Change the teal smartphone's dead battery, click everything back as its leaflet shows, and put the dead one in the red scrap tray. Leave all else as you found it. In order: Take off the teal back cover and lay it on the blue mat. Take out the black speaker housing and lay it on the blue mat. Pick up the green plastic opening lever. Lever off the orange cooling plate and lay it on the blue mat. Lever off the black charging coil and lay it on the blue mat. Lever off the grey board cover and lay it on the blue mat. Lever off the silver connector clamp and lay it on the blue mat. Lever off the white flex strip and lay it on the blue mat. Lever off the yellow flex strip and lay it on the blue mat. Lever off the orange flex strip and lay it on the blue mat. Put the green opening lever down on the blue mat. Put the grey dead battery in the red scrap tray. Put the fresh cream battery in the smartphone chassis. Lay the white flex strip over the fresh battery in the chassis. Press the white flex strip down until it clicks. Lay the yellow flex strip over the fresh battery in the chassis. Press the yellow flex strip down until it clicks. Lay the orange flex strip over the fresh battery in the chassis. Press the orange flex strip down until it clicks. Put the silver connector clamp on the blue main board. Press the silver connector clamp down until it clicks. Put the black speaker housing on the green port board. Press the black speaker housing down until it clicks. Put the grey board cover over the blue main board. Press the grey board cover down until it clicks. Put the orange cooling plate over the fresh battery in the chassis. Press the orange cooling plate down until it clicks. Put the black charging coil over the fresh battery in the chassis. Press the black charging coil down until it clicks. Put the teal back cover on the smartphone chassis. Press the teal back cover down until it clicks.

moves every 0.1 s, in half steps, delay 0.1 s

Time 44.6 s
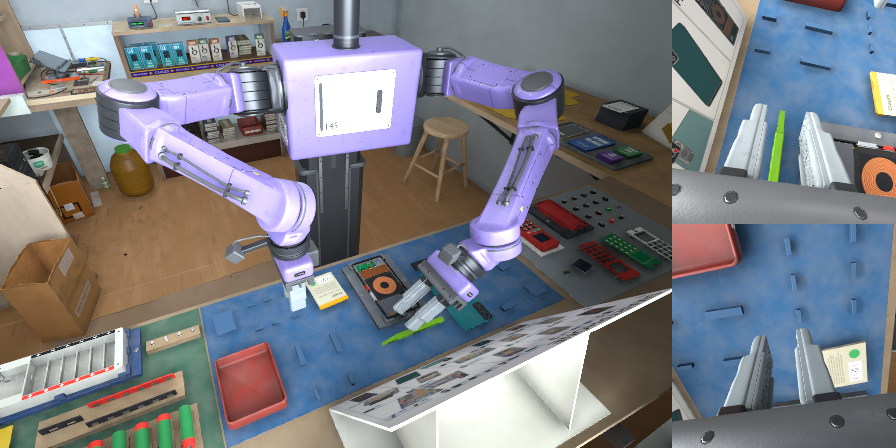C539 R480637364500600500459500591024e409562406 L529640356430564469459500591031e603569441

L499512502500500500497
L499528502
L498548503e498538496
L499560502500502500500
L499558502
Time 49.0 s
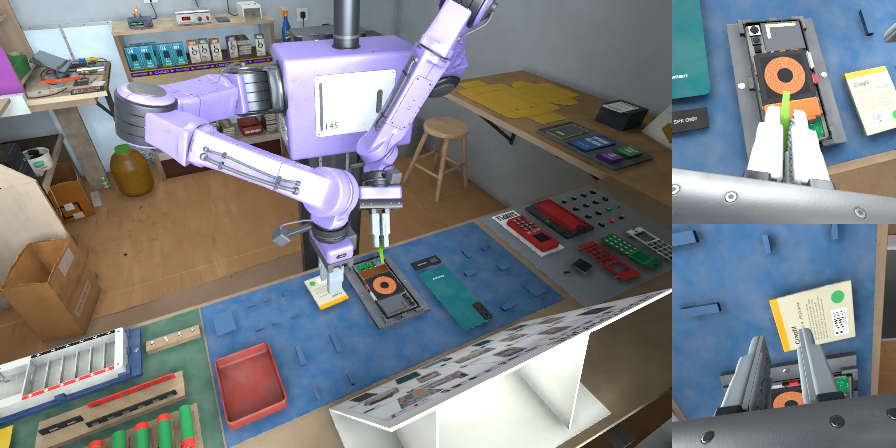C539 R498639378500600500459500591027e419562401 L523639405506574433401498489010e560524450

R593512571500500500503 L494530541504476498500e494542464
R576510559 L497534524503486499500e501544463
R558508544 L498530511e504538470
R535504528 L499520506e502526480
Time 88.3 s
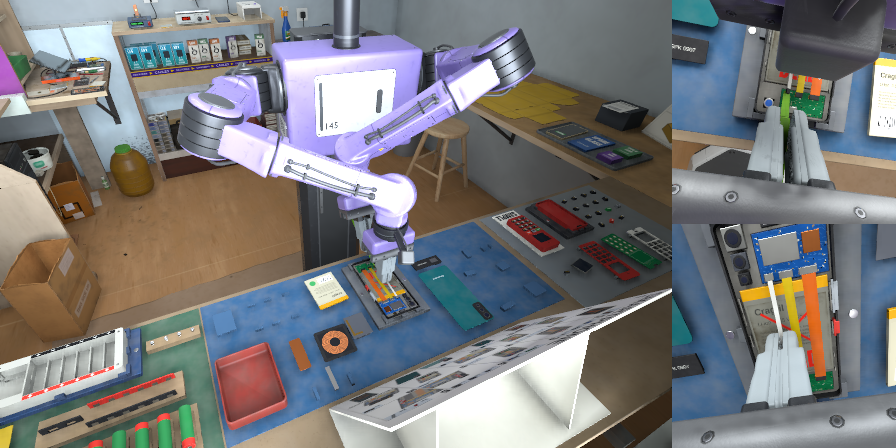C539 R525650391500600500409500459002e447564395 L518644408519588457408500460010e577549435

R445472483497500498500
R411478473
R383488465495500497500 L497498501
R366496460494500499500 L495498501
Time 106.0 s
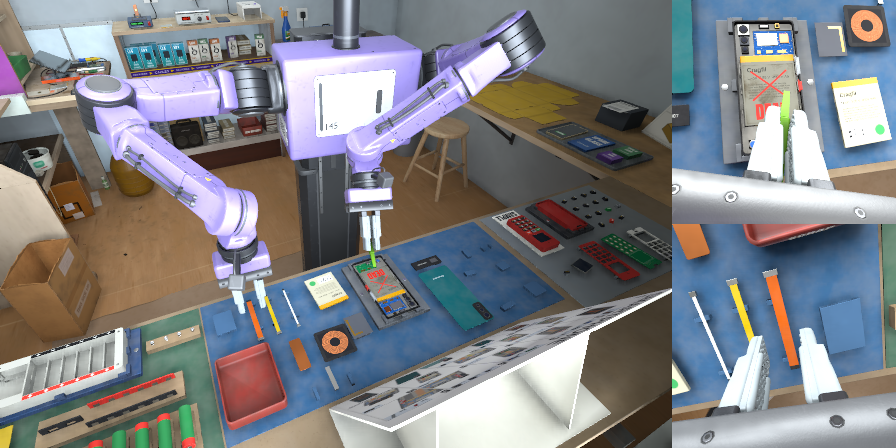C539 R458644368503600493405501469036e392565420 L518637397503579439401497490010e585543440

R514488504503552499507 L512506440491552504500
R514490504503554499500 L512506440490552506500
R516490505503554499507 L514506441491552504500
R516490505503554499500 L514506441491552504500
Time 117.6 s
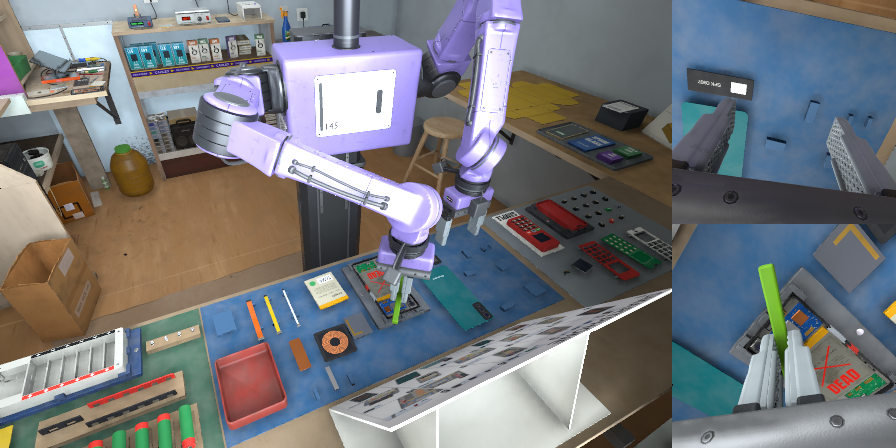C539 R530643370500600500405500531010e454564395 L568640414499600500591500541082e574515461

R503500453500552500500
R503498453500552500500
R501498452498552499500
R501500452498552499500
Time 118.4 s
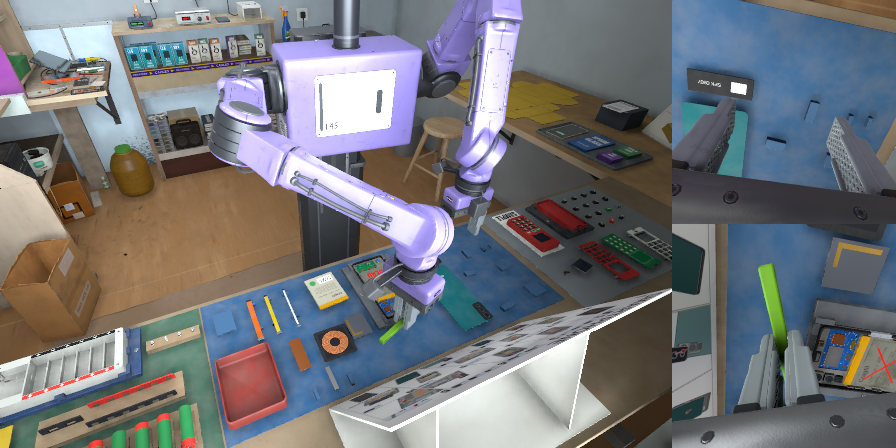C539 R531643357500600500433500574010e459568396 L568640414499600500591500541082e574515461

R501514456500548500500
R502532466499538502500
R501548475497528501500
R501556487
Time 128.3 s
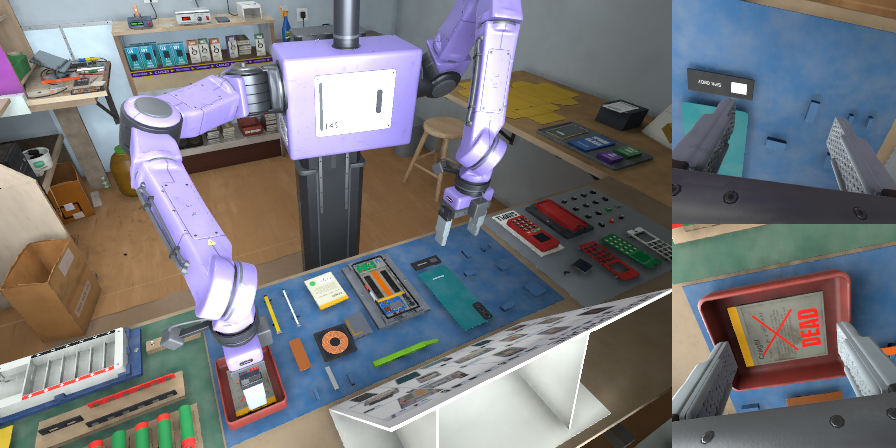C539 R464646334500600500459500591089e417566401 L568640414499600500591500541082e574515461

R561488604502496501500
R566498616500496500503
R569502623501496498500
R570504625501496498500
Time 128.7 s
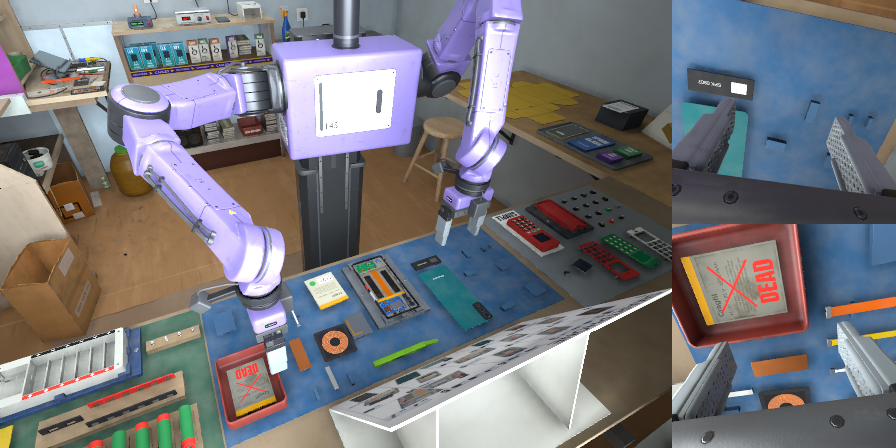C539 R472643349499600500457500590092e413563404 L568640414499600500591500541082e574515461

R571504626
R571504626503496499500
R571504624
R566504616502496501500
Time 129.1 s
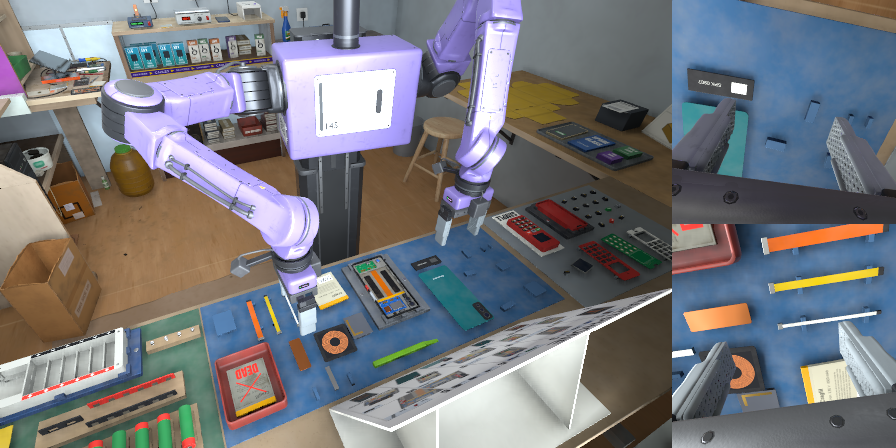C539 R482644366500600500456500590092e412562404 L568640414499600500591500541082e574515461

R553504594500496500500
R540502570
R524502542
hold
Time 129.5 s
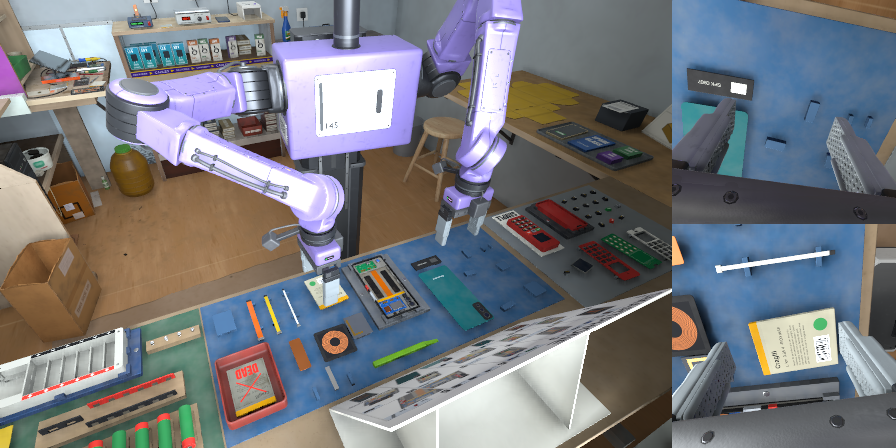C539 R491644382500600500454500589092e415561403 L568640414499600500591500541082e574515461

hold
hold
hold
R502506501
R503516502
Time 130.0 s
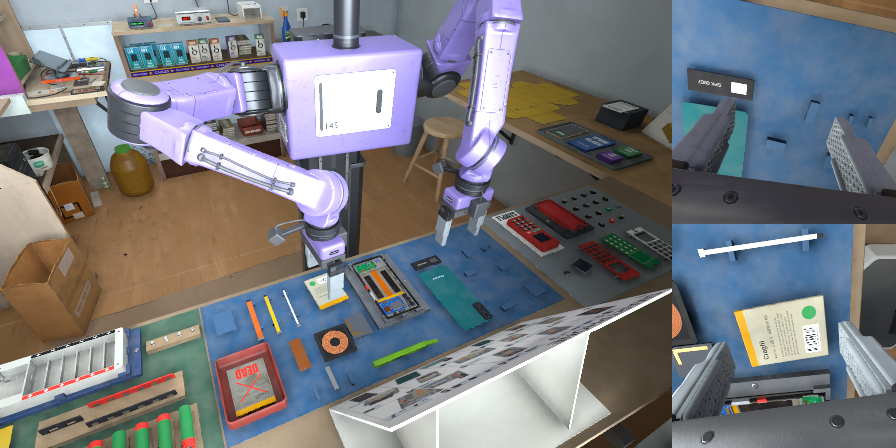C539 R492645384500600500454500589092e415561403 L568640414499600500591500541082e574515461

R505528503
R505536503
R504536500
R502532501
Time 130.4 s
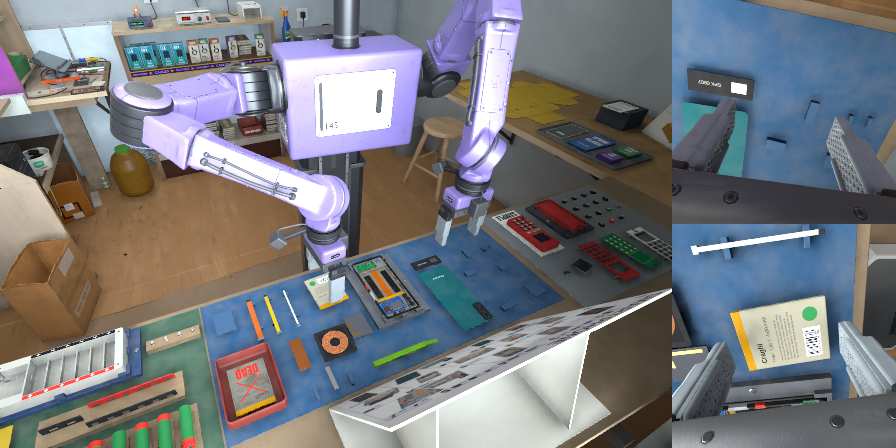C539 R493648385500600500454500589092e416563402 L568640414499600500591500541082e574515461

R502522501
R502516501
hold
R500504500
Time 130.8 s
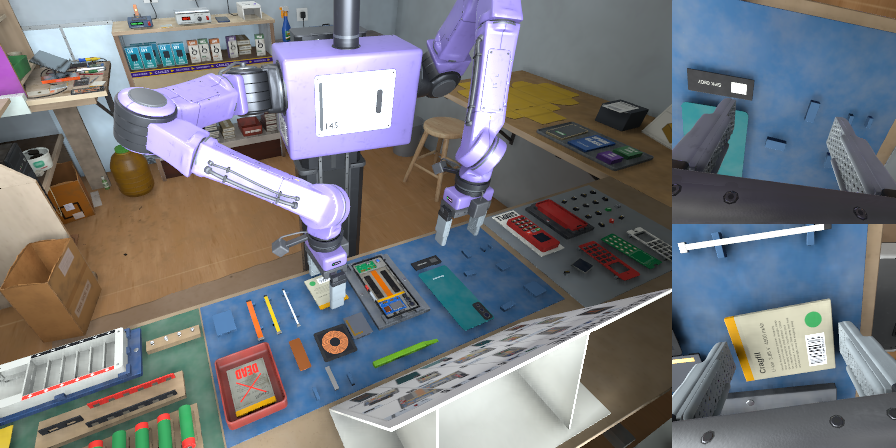C539 R493652385500600500454500589092e418564401 L568640414499600500591500541082e574515461

hold
R500500500500500500488
hold
hold
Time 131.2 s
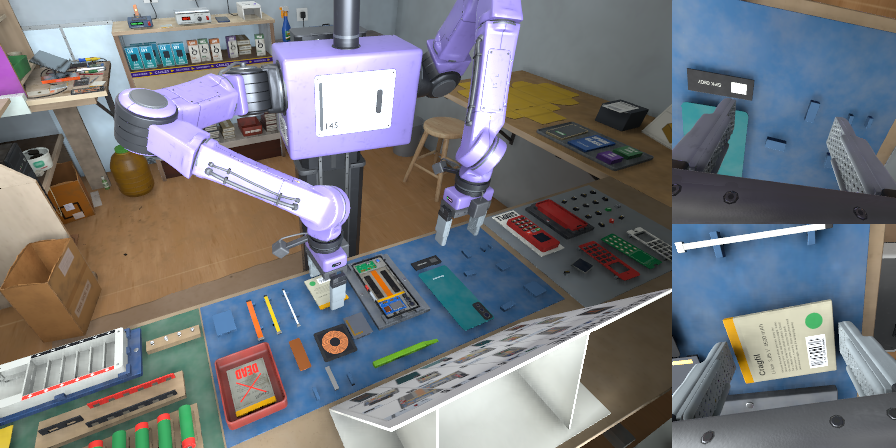C539 R493653385500600500454500589085e418565401 L568640414499600500591500541082e574515461

hold
hold
R500498500500498500494
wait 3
R500496500
R500492500
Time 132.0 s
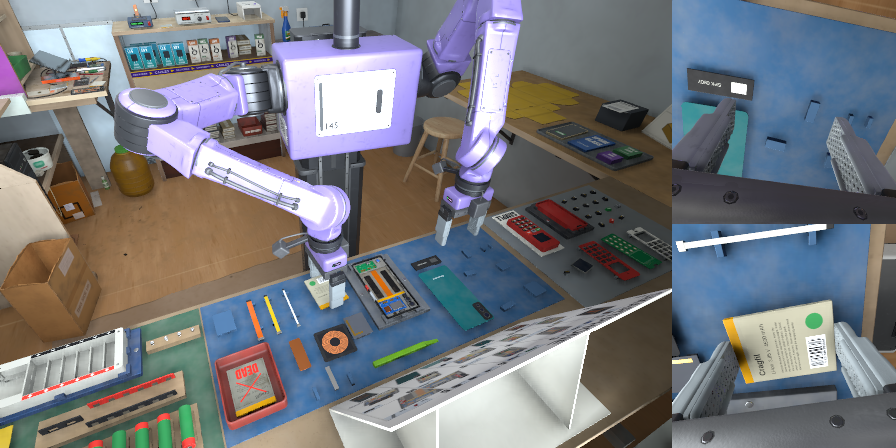C539 R493653385500600500453500588085e418565401 L568640414499600500591500541082e574515461

R502480501
R508468502500502500500
R528462503
R554462507500504500500
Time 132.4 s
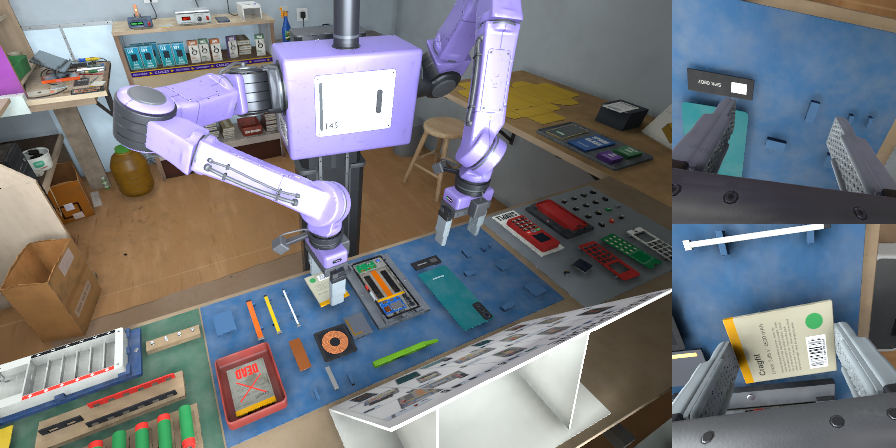C539 R494650385500600500454500589085e417564401 L568640414499600500591500541082e574515461

R585472509500504500500
R608482513500506500500
R621492516500506500500
R623498517501506498500
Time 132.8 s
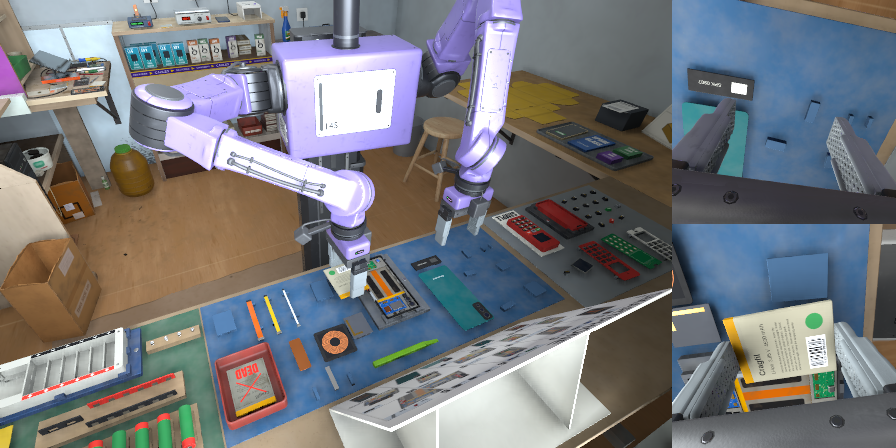C539 R506645386499600500456500590085e426562398 L568640414500600500591500541082e574515461

R605506516501506498500
R580510510
R550514506
R524514503
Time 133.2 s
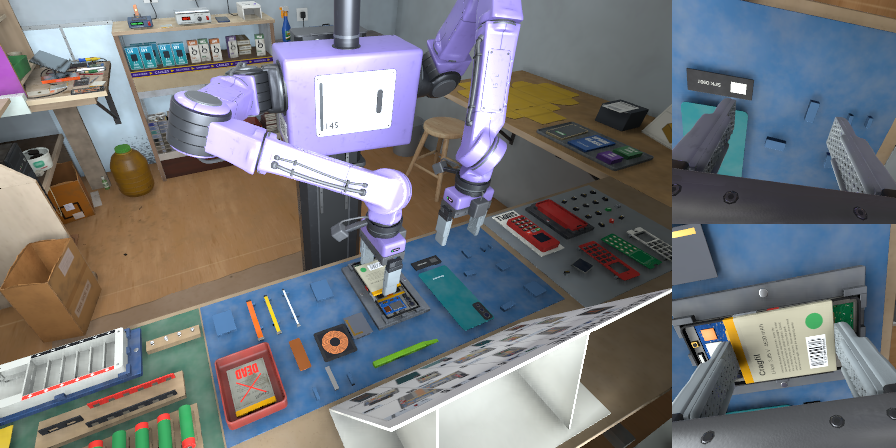C539 R522646388499600501458499591085e442563395 L568640414499600500591500541082e574515461

hold
hold
hold
hold
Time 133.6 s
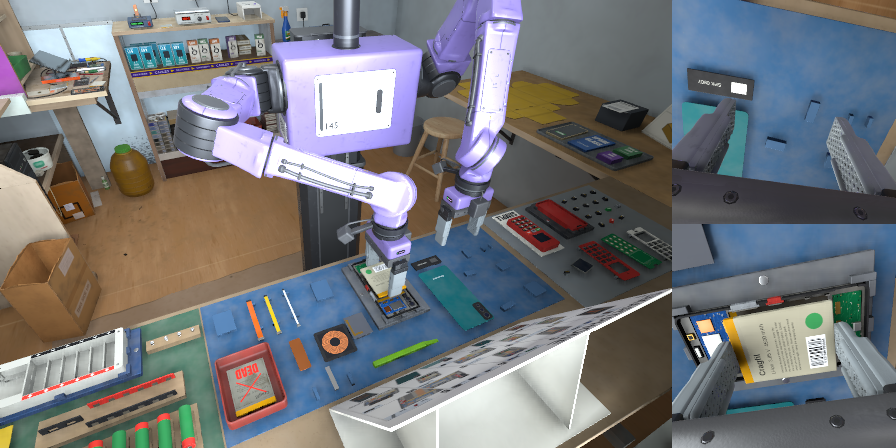C539 R524648389500600501458499591085e445565395 L568640414499600500591500541082e574515461

R502504501502502501500
R501508503505502503500
R501514503508502502500
R498516503508502502500
R499516502
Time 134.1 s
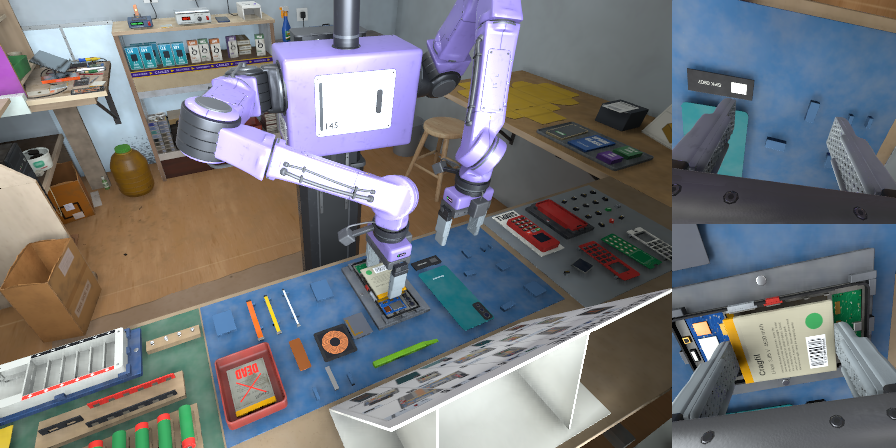C539 R524649389499600504459496591085e446566395 L568640414499600500591500541082e574515461

R499512502
R500508500
R501504498
R502502497
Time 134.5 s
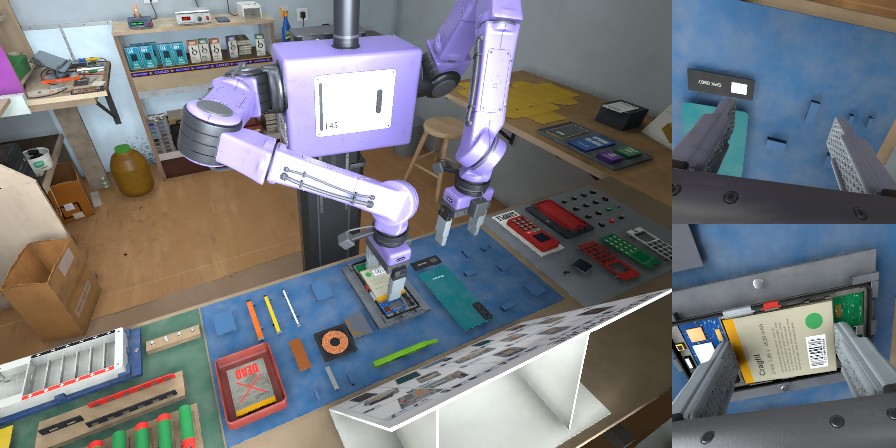C539 R524651389499600505460495591085e446567395 L568640414499600500591500541082e574515461

R502502497500500500500
R502504497498500499500
R501504498495500497500
R501504498
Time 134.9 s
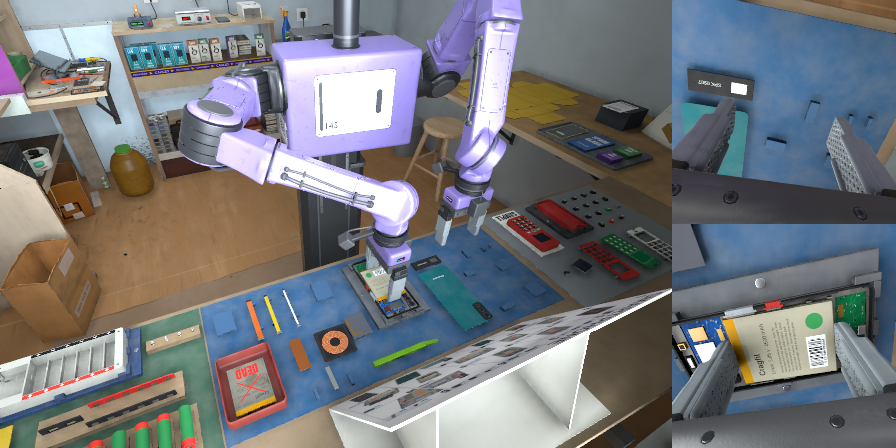C539 R524651389499600504460496591085e446567395 L568640414499600500591500541082e574515461

R500504500495500497500
hold
hold
hold
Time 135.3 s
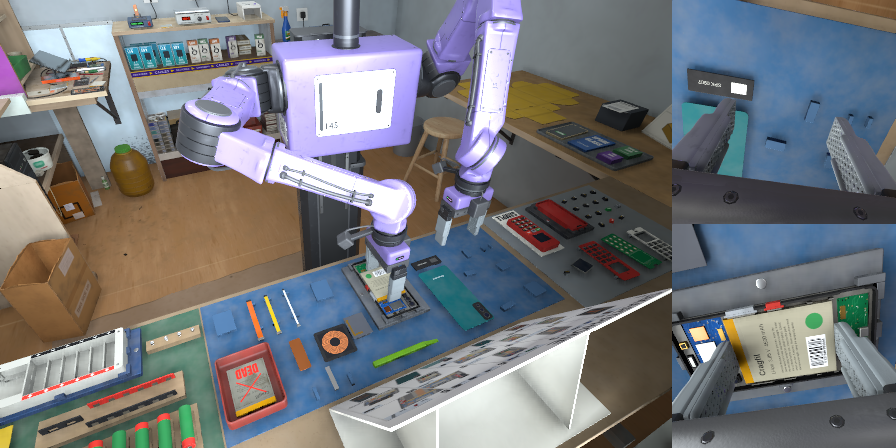C539 R524651388500600501460499591085e446567395 L568640414499600500591500541082e574515461

R502502501500500500500
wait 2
R502502501500500500510
R502502501500500500505
hold
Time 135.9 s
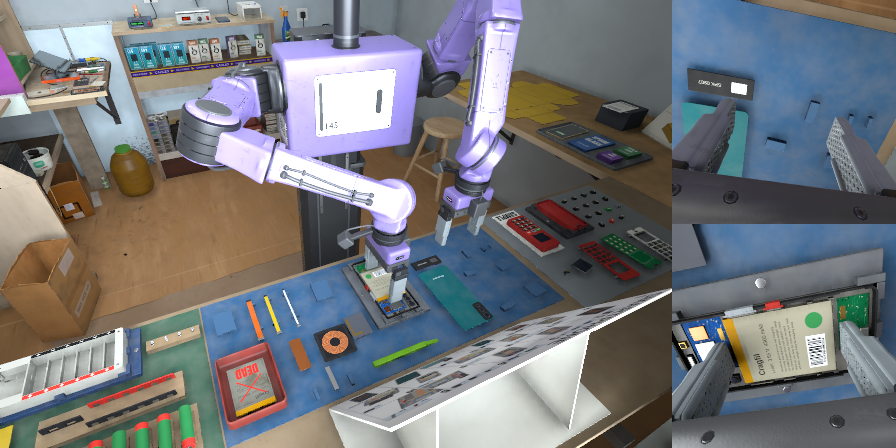C539 R524651389500600500460500591094e446567395 L568640414499600500591500541082e574515461

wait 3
R500498500
R498492499
R497480498502498501500
R493470496502494501494
R482466494500484500500
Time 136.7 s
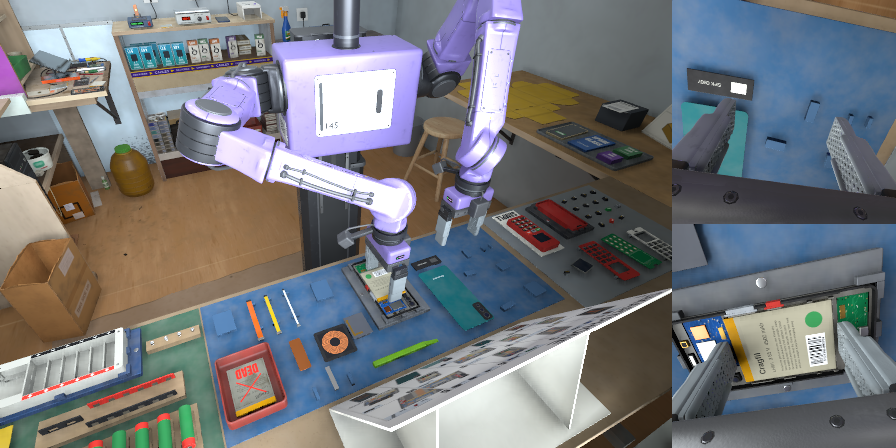C539 R524650388500600501459499591090e445566395 L568640414499600500591500541082e574515461

R472470493500472500492
R461480488500462500500
R450492486500454500493
R445498483500450500500
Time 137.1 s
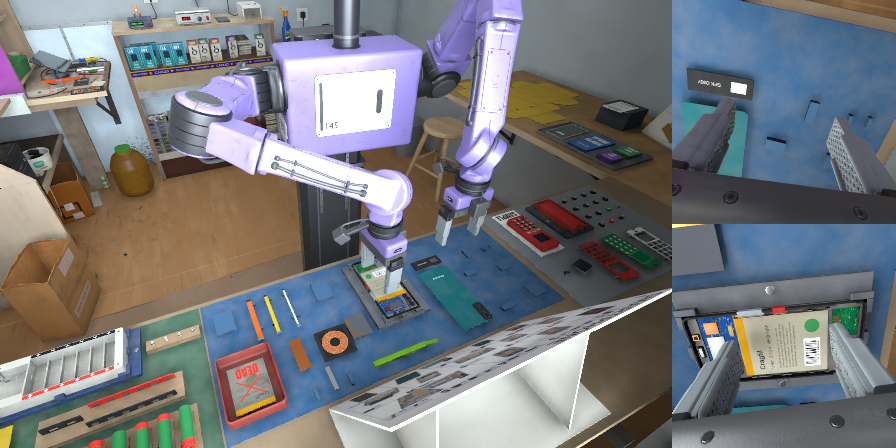C539 R520646387500600500449500586077e442563395 L568640414499600500591501541082e574515461

R445500483500448500493
R445500483500448500500
R445500483500448500494
R445500483500448500500
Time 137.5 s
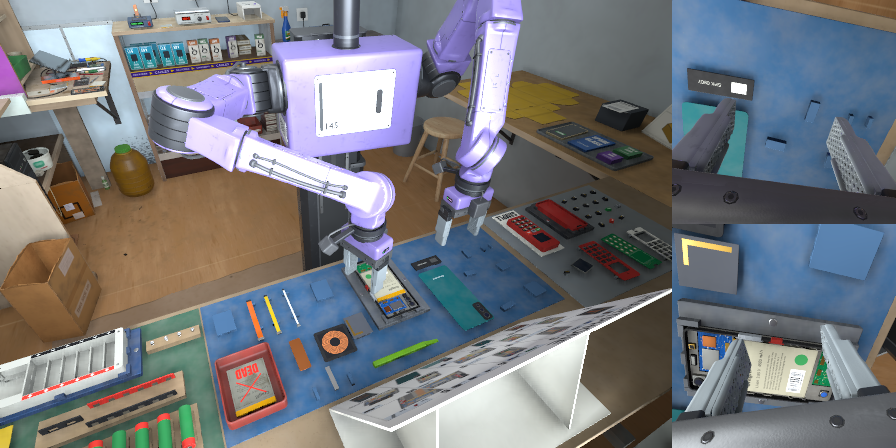C539 R512646385500600500428500569063e434561396 L568640414499600500591500541082e574515461

R443502482500448500493
R443500482500448500500
R443500482500448500493
R442500484500448500500
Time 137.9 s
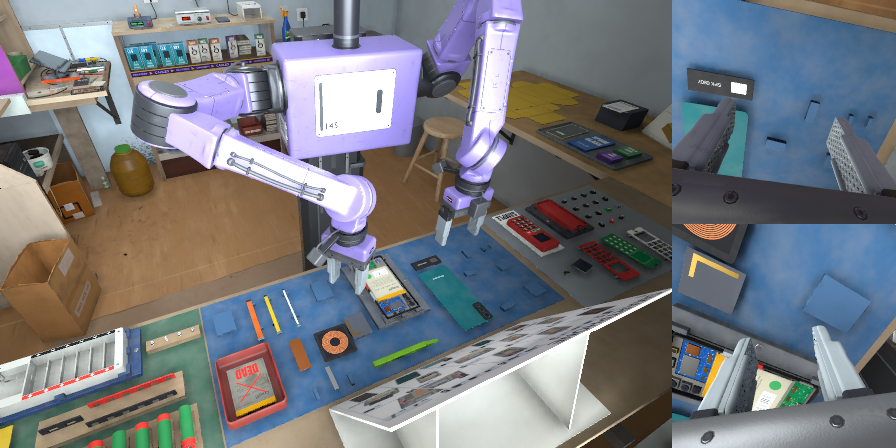C539 R502646382500600500410500543043e425560399 L568640414499600500591501541082e574515461

R445500483500448500493
R444502485500448500500
R445502483500448500494
R443502482500448500500
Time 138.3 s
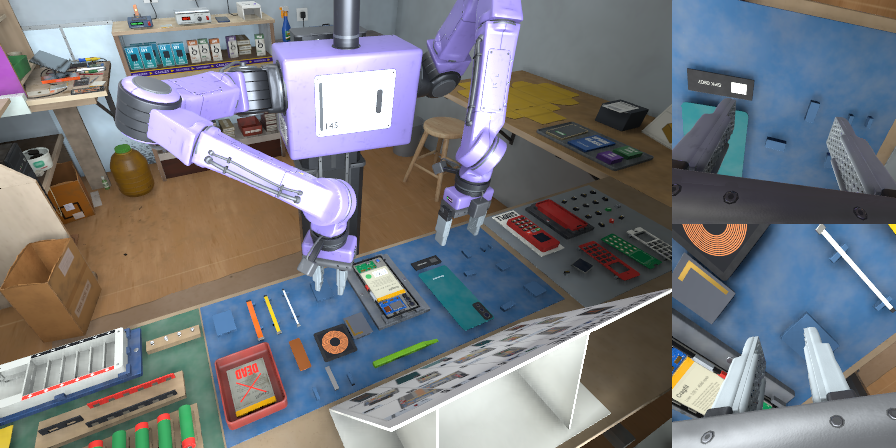C539 R494646379500600500401500516030e418559402 L568640414499600500591501541082e574515461

R443500482500448500493
R444500485499448502500
R445500483499448502494
R446502484499450502500
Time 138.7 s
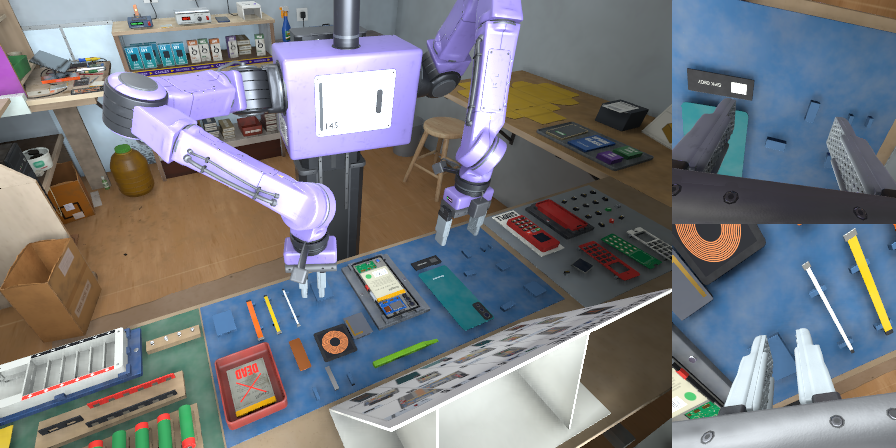C539 R486646377500600500400501492023e413559404 L568640414499600500591500541082e574515461

R449500484500452500497
R456500488500460500500
R468500491500470500500
R480500495
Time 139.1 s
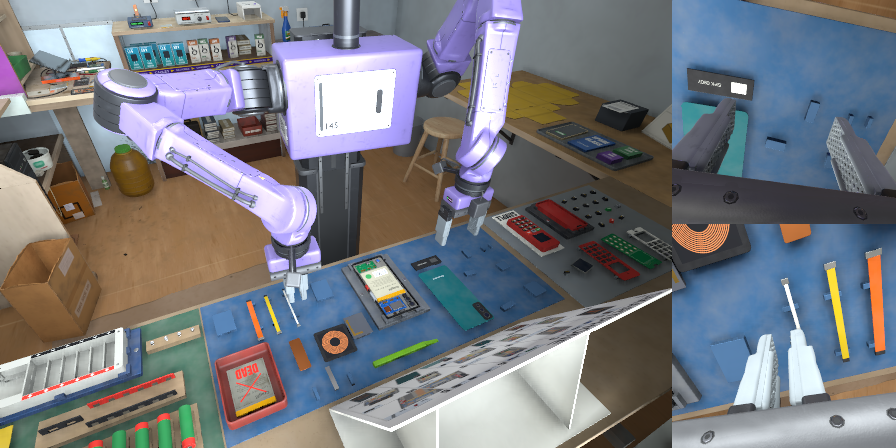C539 R477646374500600500407500464014e407559408 L568640414499600500591500541082e574515461

hold
hold
R500500500
hold
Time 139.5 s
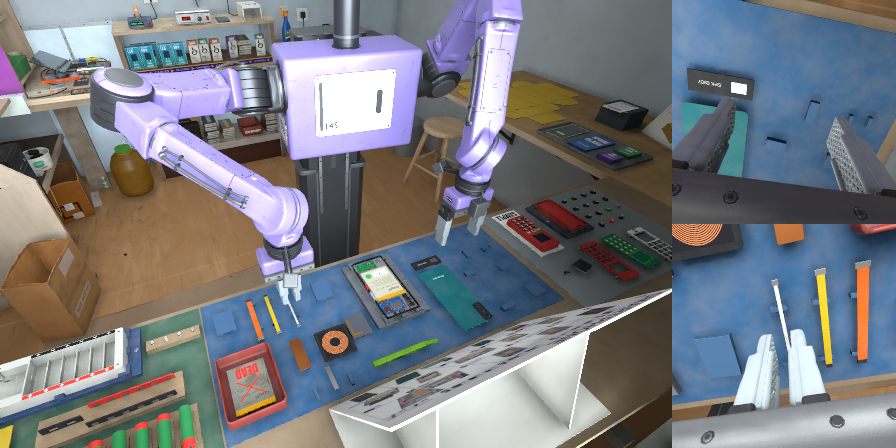C539 R475646374500600500409500460014e406559408 L568640414499600500591500541082e574515461

hold
R498506503
R496514507
R494526510
R493534512500498500500
R494534510
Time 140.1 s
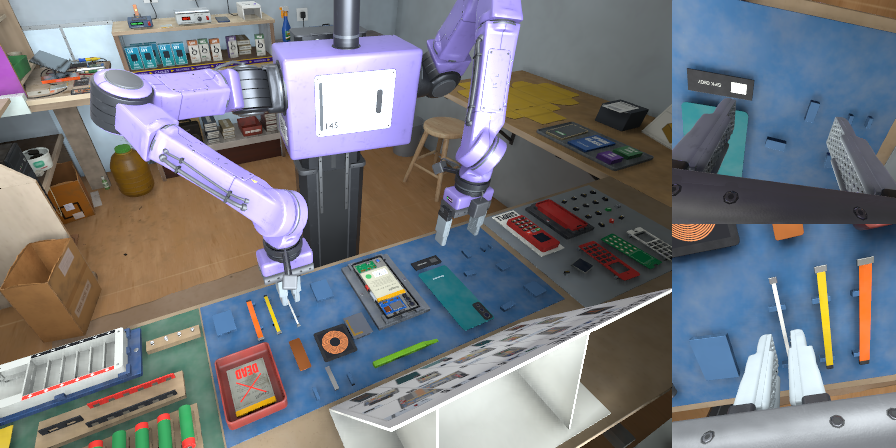C539 R475649375500600500408500460014e406559408 L568640414499600500591500541082e574515461

R495530509
R498522503
R501514503
R500508500
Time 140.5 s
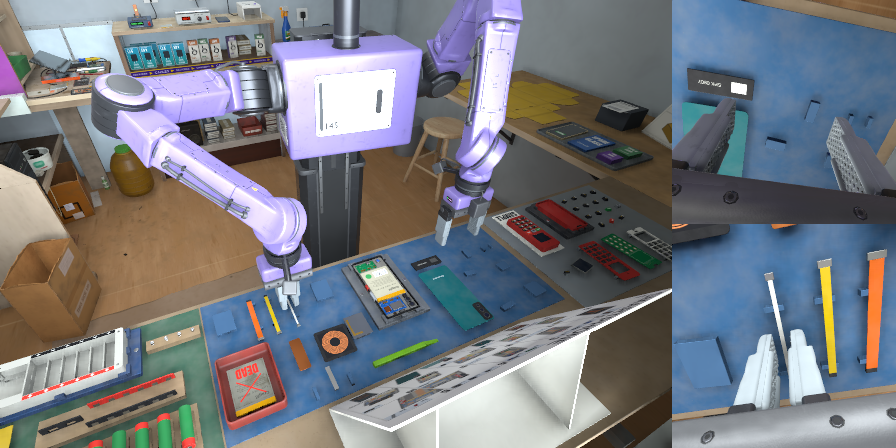C539 R474653376500600500409500459014e406561408 L568640414499600500591500541082e574515461

hold
hold
R500500500500500500486
hold
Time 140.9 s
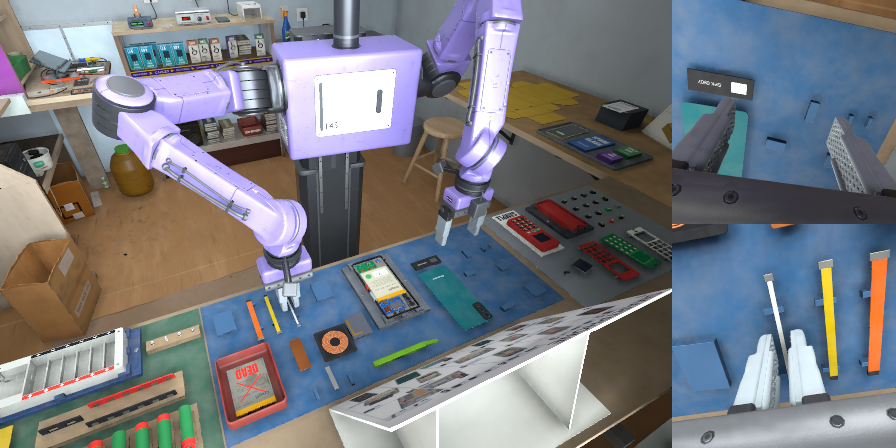C539 R474654376500600500409500459001e406561408 L568640414499600500591500541082e574515461

hold
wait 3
R502496501
R502490501
R502478501
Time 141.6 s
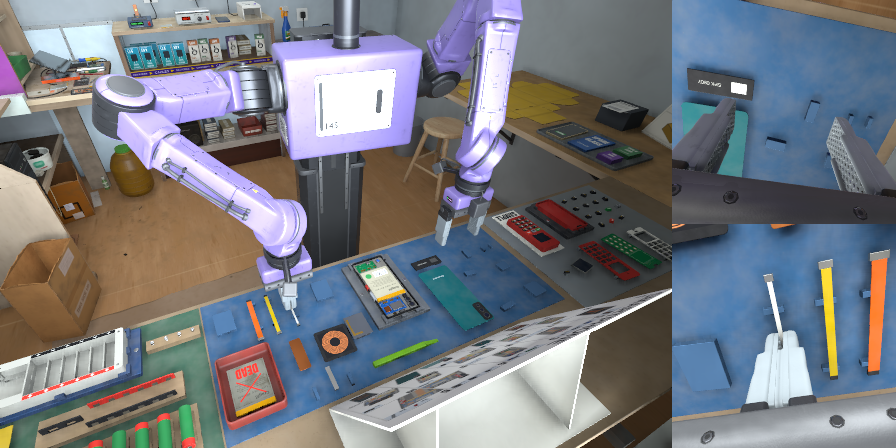C539 R474653376500600500409500459002e406561408 L568640414499600500591500541082e574515461

R505466503
R524458507
R547458514
R579468524
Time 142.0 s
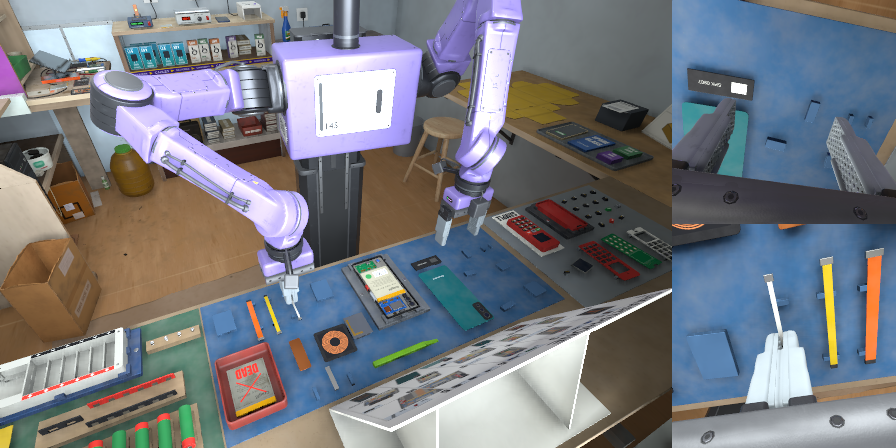C539 R476649376500600500409500459002e406560408 L568640414500600500591500541082e574515461

R606480533
R624492539
R632496541
R633498542
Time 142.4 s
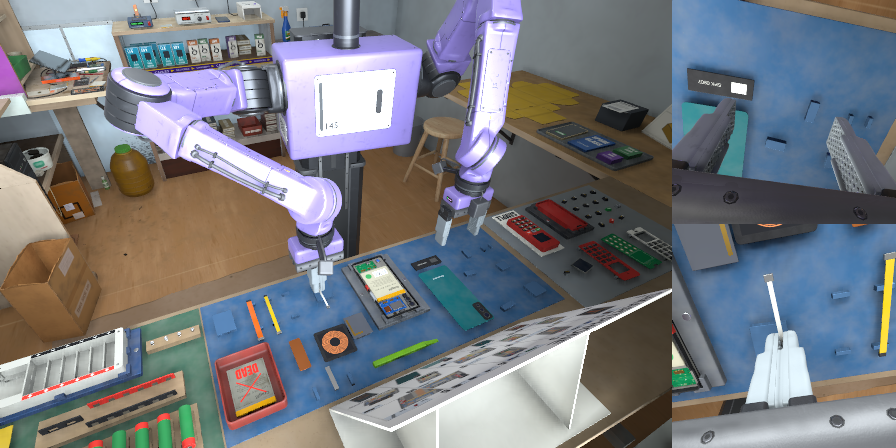C539 R491646381499600500409499459002e416557403 L568640414500600500591500541082e574515461

R633498542
R632498541
R627502541
R608506534
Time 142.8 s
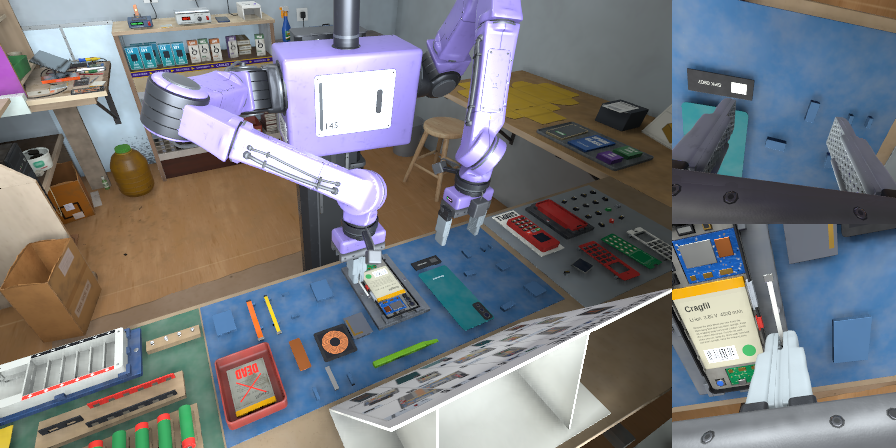C539 R512645387499600500409499459002e433557397 L568640414500600500591500541082e574515461

R582512526
R551514516
R525514508
hold
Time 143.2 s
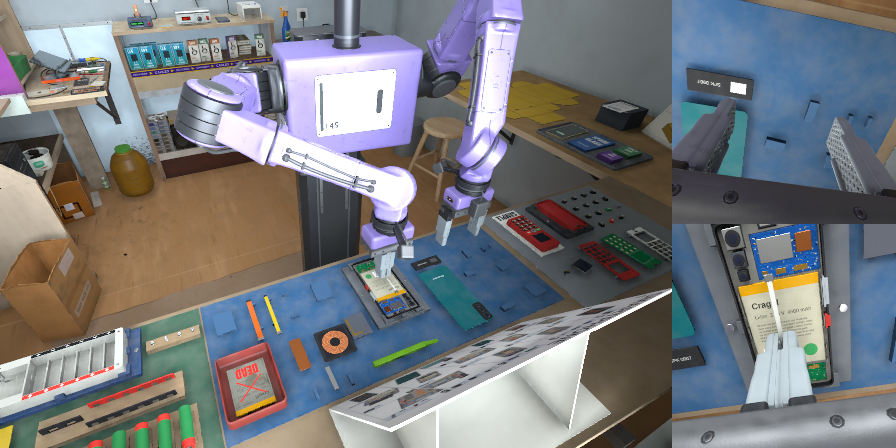C539 R524647391499600500409500459002e447559396 L568640414499600500591500541082e574515461

hold
hold
hold
R500504500
R500506500500502500500
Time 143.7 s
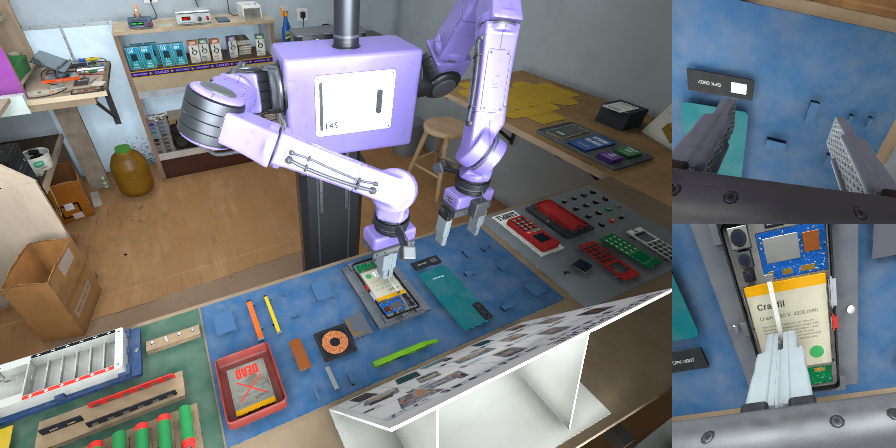C539 R525648391500600500409500459002e448560396 L568640414499600500591500541082e574515461

R500510500
R500512500
R499512502
R499512502
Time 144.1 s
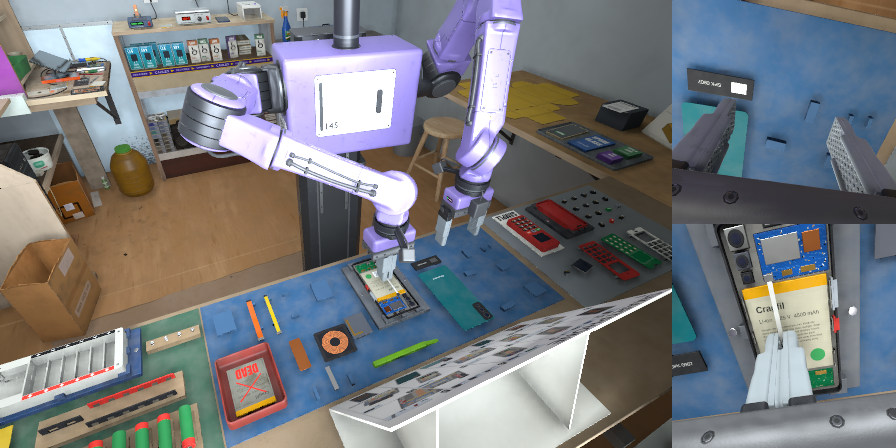C539 R525650391500600500408500460002e448561395 L568640414499600500591500541082e574515461

hold
R500506500500500500510
R500502500500500500507
R500502500
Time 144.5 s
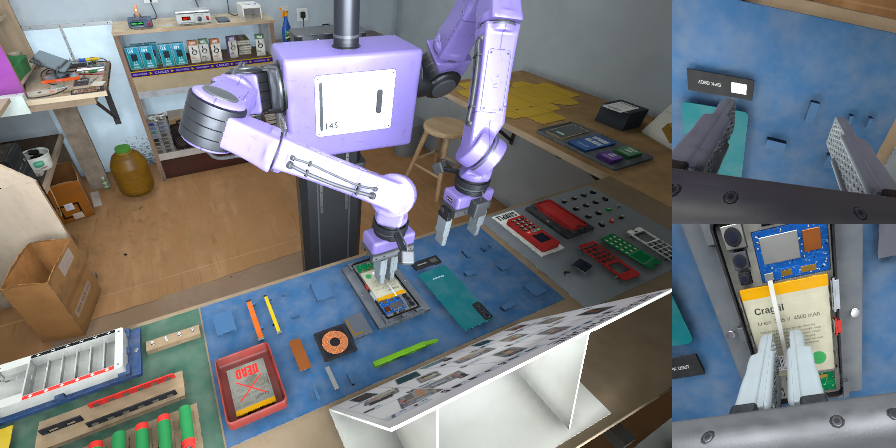C539 R525651391500600500408500460012e448561395 L568640414499600500591500541082e574515461

hold
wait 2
R500498500
R500496500
R500494500
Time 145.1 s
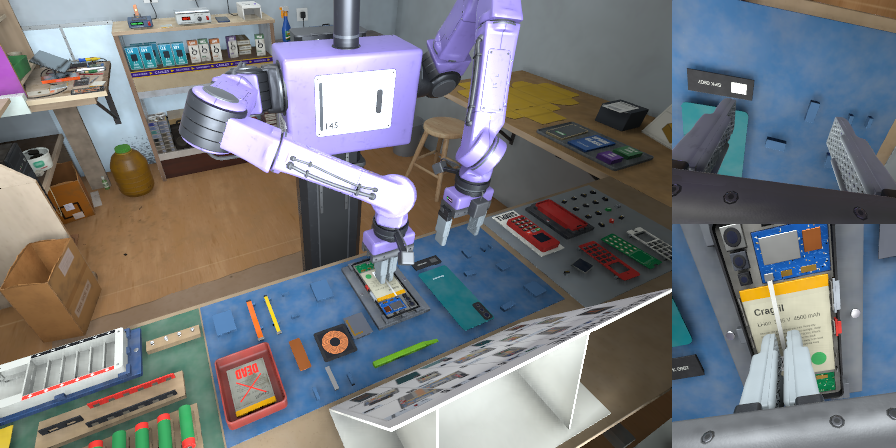C539 R525651391500600500408500460008e448561395 L568640414499600500591500541082e574515461

R500492500
R500492500
hold
R501496498
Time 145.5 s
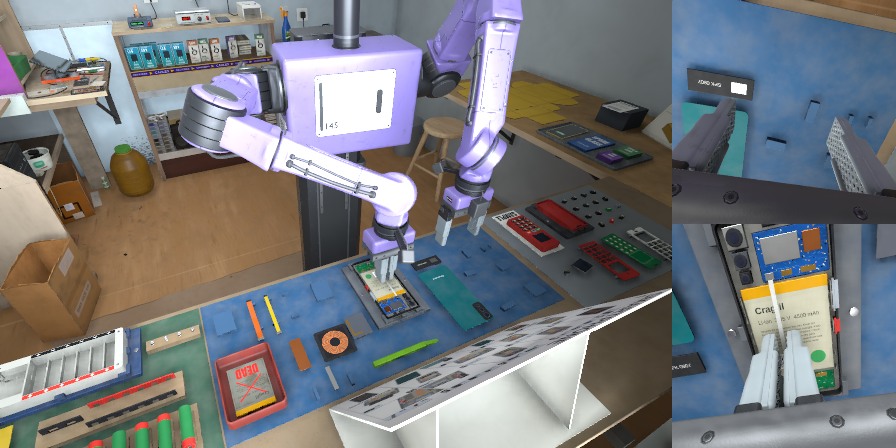C539 R525650391500600500409500460008e448561395 L568640414499600500591500541082e574515461

R502498497500500500503
R502498492500500500503
R503500490500500500492
R503504490
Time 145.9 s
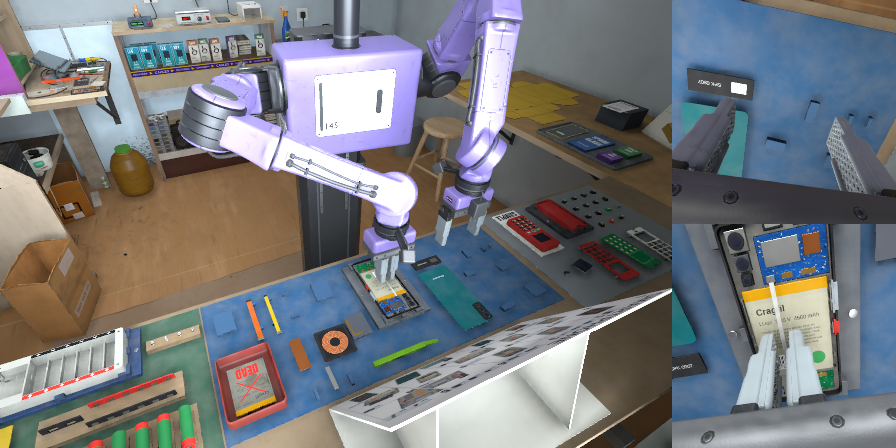C539 R525649391500600500409500460011e448561395 L568640414499600500591500541082e574515461

R504506493
R503510495
R501512498
R500512500
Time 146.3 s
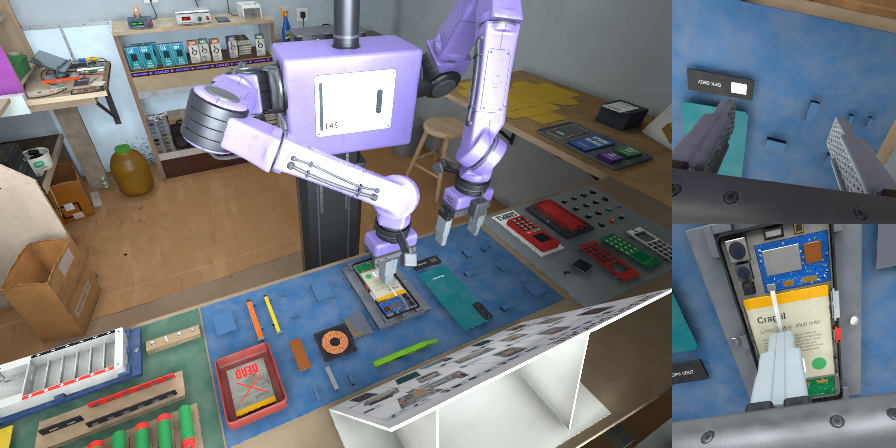C539 R526650390500600500408500460000e449561395 L568640414499600500591500541082e574515461

R500514500
hold
R500516500
hold
hold
